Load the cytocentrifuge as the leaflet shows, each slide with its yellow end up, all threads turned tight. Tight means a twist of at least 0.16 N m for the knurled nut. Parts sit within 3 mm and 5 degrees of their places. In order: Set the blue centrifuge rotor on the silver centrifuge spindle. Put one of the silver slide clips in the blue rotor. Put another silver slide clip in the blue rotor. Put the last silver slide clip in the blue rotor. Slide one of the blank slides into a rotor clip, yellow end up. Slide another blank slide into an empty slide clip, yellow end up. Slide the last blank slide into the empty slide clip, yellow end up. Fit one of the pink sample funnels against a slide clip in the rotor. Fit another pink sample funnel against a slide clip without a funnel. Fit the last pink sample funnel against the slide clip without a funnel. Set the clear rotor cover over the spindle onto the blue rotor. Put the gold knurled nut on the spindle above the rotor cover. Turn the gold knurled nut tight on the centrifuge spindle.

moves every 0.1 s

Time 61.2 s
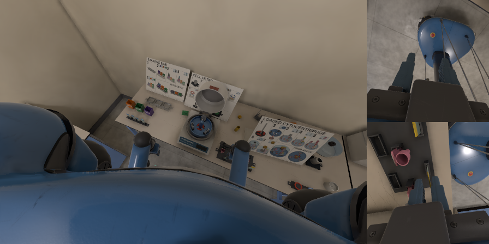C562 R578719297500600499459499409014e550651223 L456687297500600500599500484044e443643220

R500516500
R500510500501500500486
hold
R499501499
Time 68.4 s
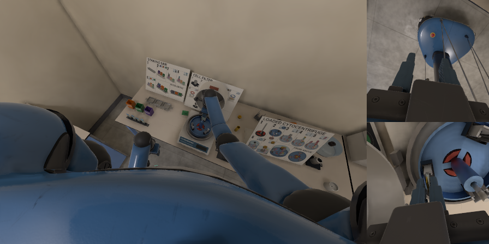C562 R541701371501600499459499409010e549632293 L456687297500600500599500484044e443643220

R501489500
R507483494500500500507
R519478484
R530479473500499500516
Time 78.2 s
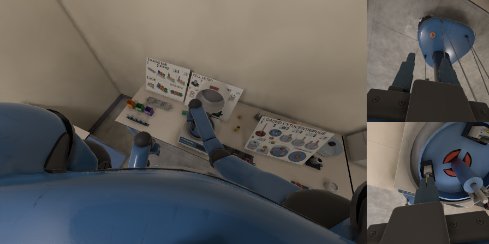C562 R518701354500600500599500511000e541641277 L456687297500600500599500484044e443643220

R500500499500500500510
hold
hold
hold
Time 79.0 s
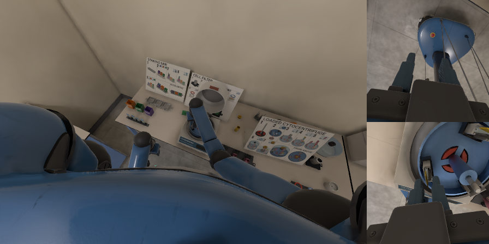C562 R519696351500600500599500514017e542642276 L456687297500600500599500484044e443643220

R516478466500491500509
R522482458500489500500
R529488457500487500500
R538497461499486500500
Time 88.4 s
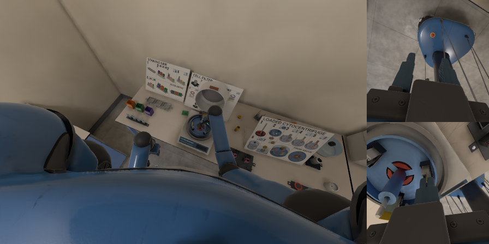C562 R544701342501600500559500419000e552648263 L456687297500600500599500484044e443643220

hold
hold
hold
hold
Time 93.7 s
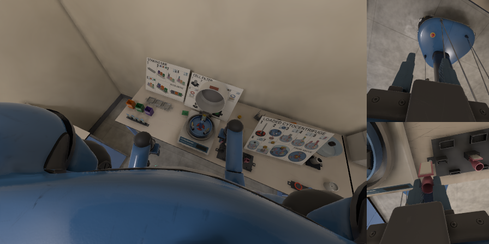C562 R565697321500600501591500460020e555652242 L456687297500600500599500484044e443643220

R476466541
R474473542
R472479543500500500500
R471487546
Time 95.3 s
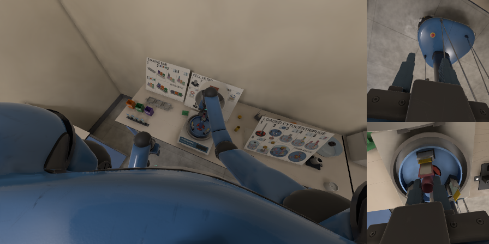C562 R538690364500600500591500460020e548637285 L456687297500600500599500484044e443643220

hold
R501500501
R501501502499499500500
R501503503
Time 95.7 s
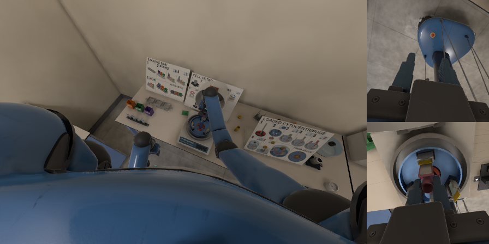C562 R538690365500600499592500460020e548637286 L456687297500600500599500484044e443643220

R501504502
R500505500
R500505499
R500506500
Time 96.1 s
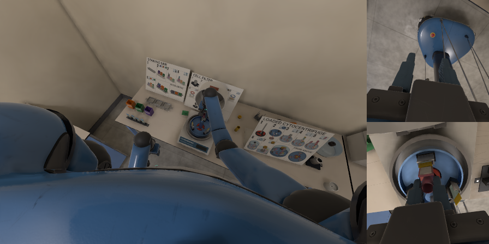C562 R539693365500600499592500460020e548636286 L456687297500600500599500484044e443643220

R500506500
R500505500
R500505500
R500505500
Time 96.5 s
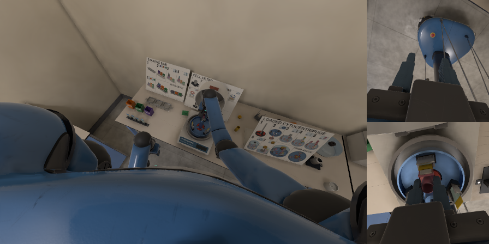C562 R539695366500600499592500460020e548636287 L456687297500600500599500484044e443643220

R500505500
R500505499
R500505500
R500506500
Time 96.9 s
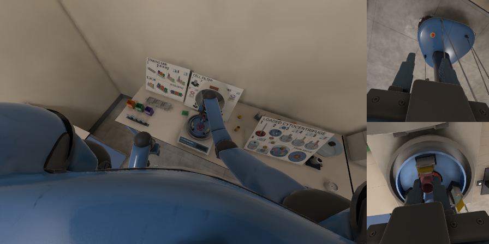C562 R539698366500600499592500460020e548636287 L456687297500600500599500484044e443643220

R500505500
R500505500
R500505500
R500505500
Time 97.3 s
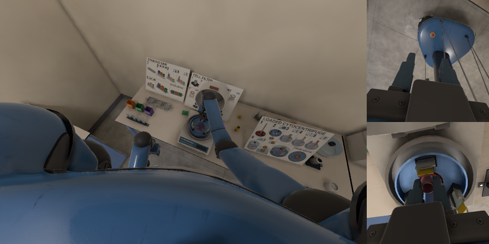C562 R539700366500600499592500460020e548636287 L456687297500600500599500484044e443643220

R500505500
R500505500
R500505500
R500505500
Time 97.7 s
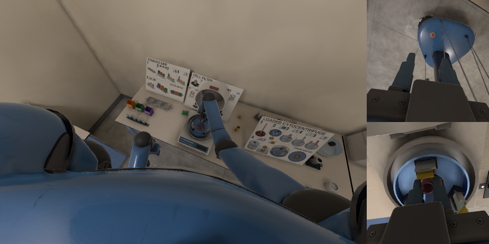C562 R539703366500600499592500460020e548636287 L456687297500600500599500484044e443643220

R500504499
hold
R500500500
hold
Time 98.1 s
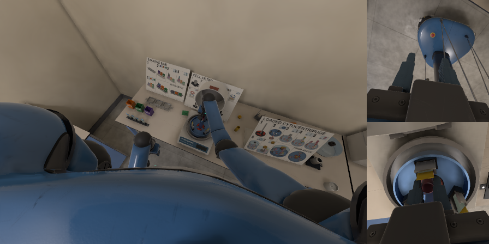C562 R539703366500600500592500460020e548636287 L456687297500600500599500484044e443643220

hold
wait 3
R500500500500500500510
hold
hold
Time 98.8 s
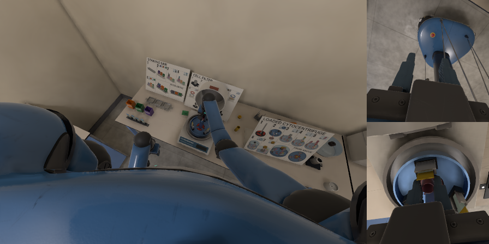C562 R539703366500600499592500460030e548636287 L456687297500600500599500484044e443643220

hold
R500495500
R500488499
R507481496500500500505
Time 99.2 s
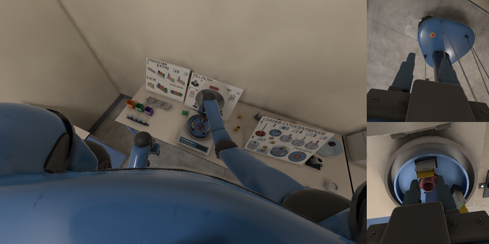C562 R539701365500600499592500460030e548636287 L456687297500600500599500484044e443643220

R518475492
R531475486500500500508
R541480480
R544490472
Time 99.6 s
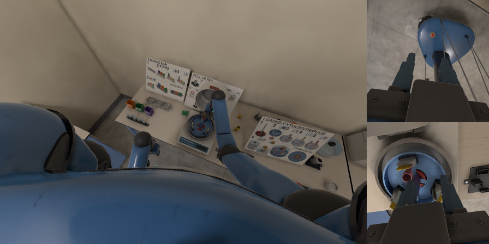C562 R551690359500600500592500460043e553641280 L456687297500600500599500484044e443643220

R540501463500500500500
R535510457
R531515453
R530517451
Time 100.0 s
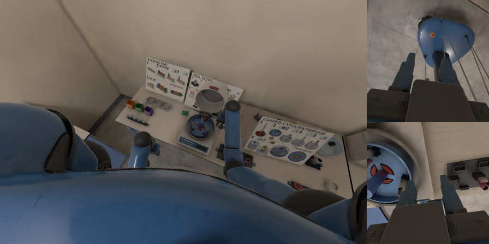C562 R567694341500600500592500461043e558648263 L456687297500600500599500484044e443643220

R530518452
R530518452
R530518452500500500500
R530518452
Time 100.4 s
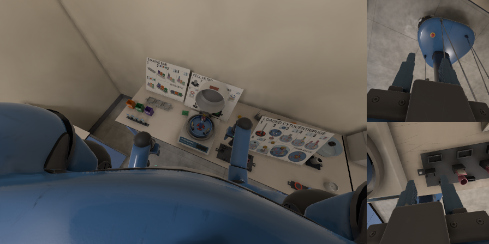C562 R580701319499600501592501461043e557652243 L456687297500600500599500484044e443643220

R529517452
R526518458
R520520468
R512519480
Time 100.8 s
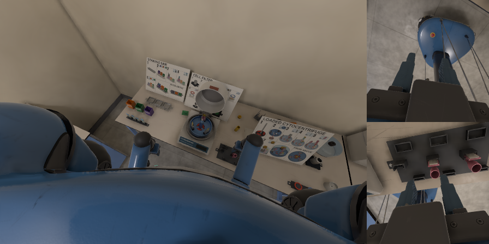C562 R591710301499600501592501461043e552652231 L456687297500600500599500484044e443643220

R506514492
R502508498
R500503500
hold
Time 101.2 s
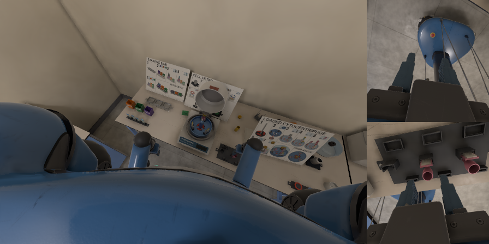C562 R592714299500600500592501461043e551652230 L456687297500600500599500484044e443643220

hold
R500506500500500500497
R500514500500501500493
R500519500
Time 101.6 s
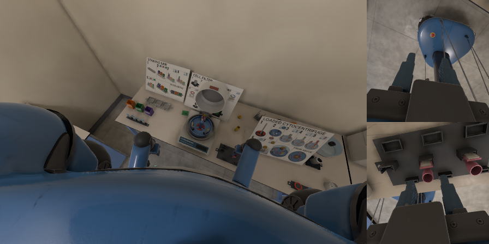C562 R592717299500600500592500460043e551652230 L456687297500600500599500484044e443643220

R500520500
R500515500
R500509500500501499493
R500504500
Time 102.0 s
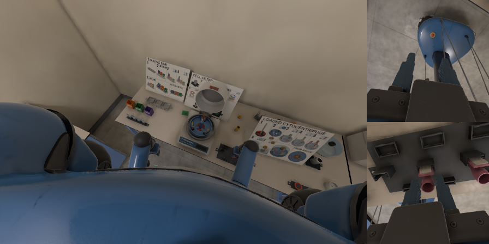C562 R592724299500600500591500459029e552652231 L456687297500600500599500484044e443643220

R499501499500500500493
hold
R500500500501500500493
hold
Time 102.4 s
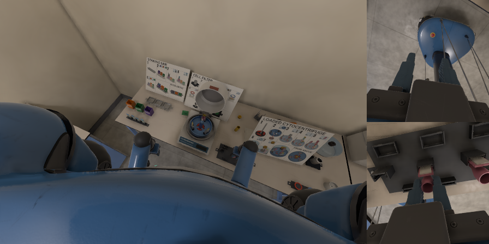C562 R592724298500600501591500459020e552652231 L456687297500600500599500484044e443643220

R500499500500500500500
R500495500
R500488500500500500493
R500478500500500500504
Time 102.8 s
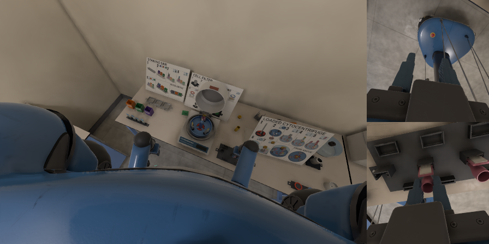C562 R592722298500600501591500459020e551652230 L456687297500600500599500484044e442643220

R499471501500498500500
R490470504500492500500
R480471508500485500500
R472474512499478500500
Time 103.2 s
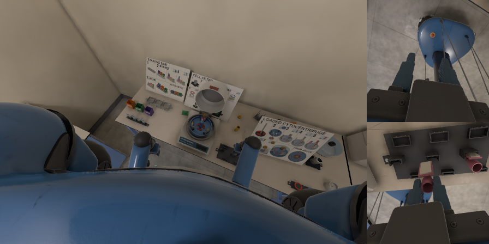C562 R588709301501600501596500471020e551652229 L456687297500600500599500484044e443643220

R466476515499474501500
R464476516500472501500
R464476516500472501500
R464475516500472501500
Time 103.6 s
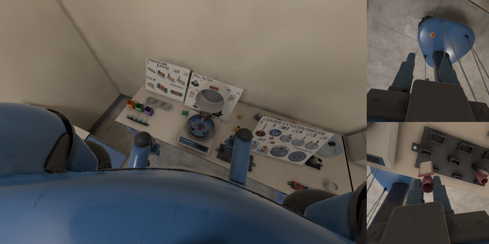C562 R572698307500600500599499512020e553652230 L456687297500600500599500484044e443643220

R464476516500472501500
R464478518501471500500
R465480520502471500500
R466483523502472500500
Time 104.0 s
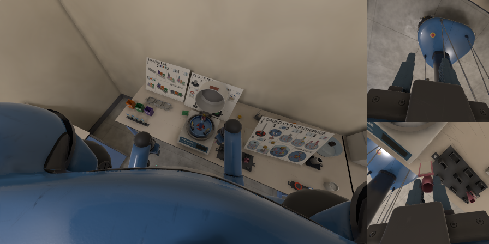C562 R557688315501600502585498553020e555652238 L456687297500600500599500484044e443643220

R468486527502472500500
R470490530502472500500
R471494533502472500500
R472497535500472500500
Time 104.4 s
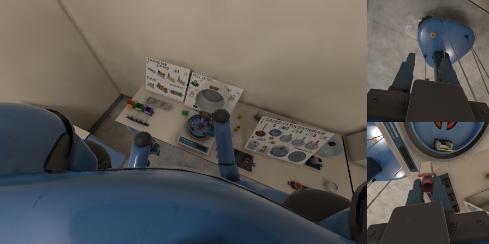C562 R543683329500600505554496584020e553651251 L456687297500600500599500484044e443643220

R473498536497472499500
R474499536497472499500
R474500536498472500500
R475503535499473500500
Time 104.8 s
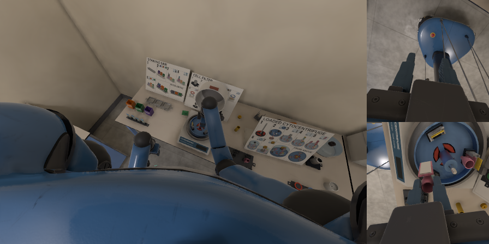C562 R531683345500600500513500599020e547645269 L456687297500600500599500484044e443643220

R479505531500475500500
R486510520501484500500
R494513509
R499512502
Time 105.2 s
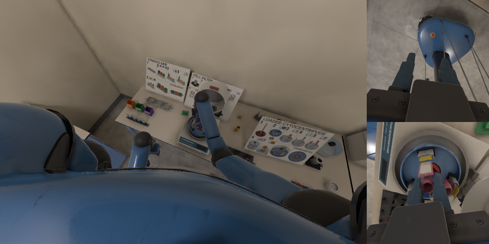C562 R525688354500600500488500599020e544641278 L456687297500600500599500484044e443643220

R500508500
R500504499
hold
hold
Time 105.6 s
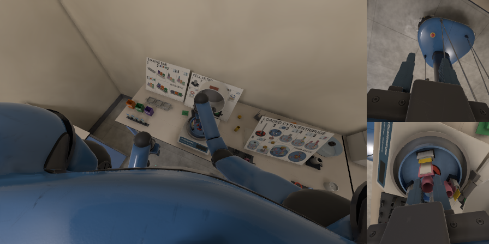C562 R525690354500600500489500599020e544641277 L456687297500600500599500484044e443643220

hold
R499500500
R497502500500499500500
R497503500
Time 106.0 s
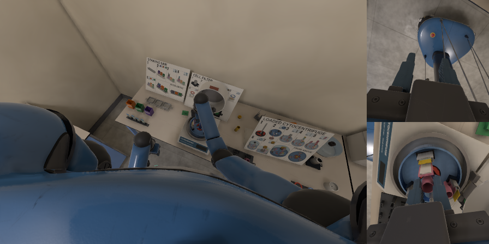C562 R524690354500600500488500599020e544641278 L456687297500600500599500484044e443643220

R499504500
R500505500
R500506500
R500505500
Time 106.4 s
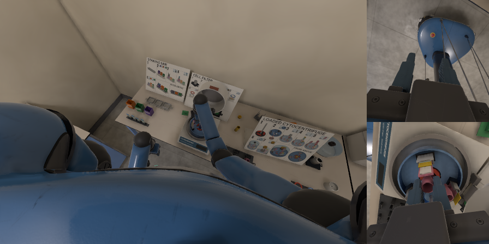C562 R524693355500600500488500599020e544641277 L456687297500600500599500484044e443643220

R500505499
R500505499
R500505500
R500505500
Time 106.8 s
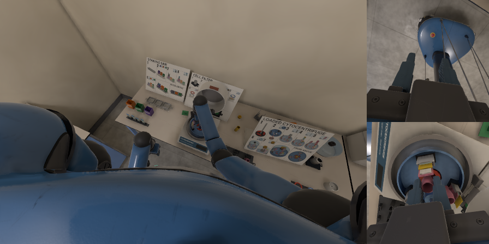C562 R524695354500600500488500599020e544641277 L456687297500600500599500484044e443643220

R500505500
R500506500
R500506500
R500505500
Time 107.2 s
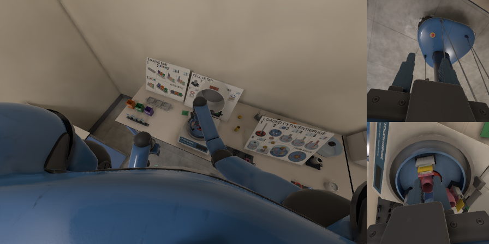C562 R524698354500600500488500599020e544641277 L456687297500600500599500484044e443643220

R500505500
R500505500
R500505500
R500505500
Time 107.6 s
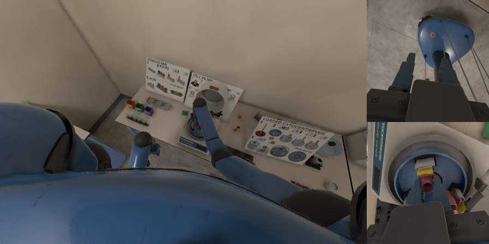C562 R524700355500600500488500599020e544641277 L456687297500600500599500484044e443643220

R500505500
R500505500
R500505500
R500505500
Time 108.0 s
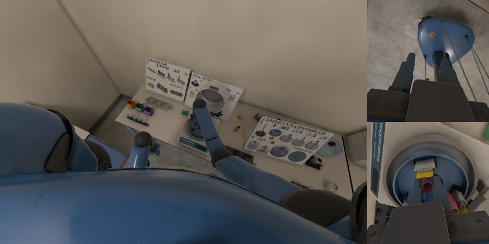C562 R524702355500600500488500599020e544641277 L456687297500600500599500484044e443643220

R500504500
R500500500
hold
hold
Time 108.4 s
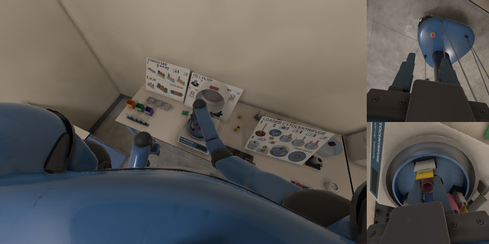C562 R524703355500600500488500599020e544641277 L456687297500600500599500484044e443643220

hold
hold
hold
R500500500500500500510
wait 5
